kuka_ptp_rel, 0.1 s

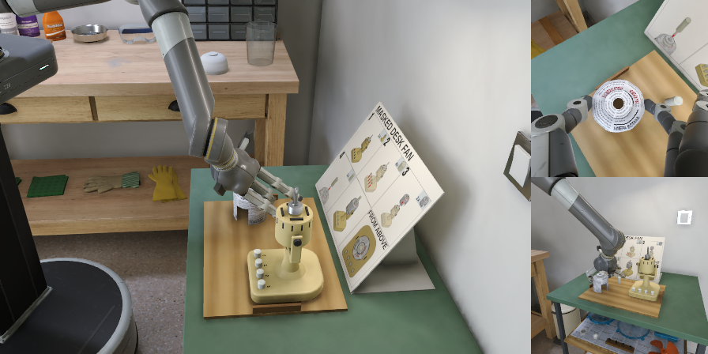R joints -26 74 -42 88 75 79 -69, 690 119 81, 16 55 -82, 96 -28 0, 84, tips 0 -57 176, 30 124 157, 0 51 178, -30 125 157. Torso joints 869. Camera 1005 -856 797, -23 81 -55, 96 29 3

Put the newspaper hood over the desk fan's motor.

GRIP(68.7)
SET_index({index_x 0.0, index_y -2.7, index_z 2.1})
SET_middle({middle_x 0.0, middle_y -1.8, middle_z 0.1})
SET_ring({ring_x 0.0, ring_y -3.5, ring_z 3.0})
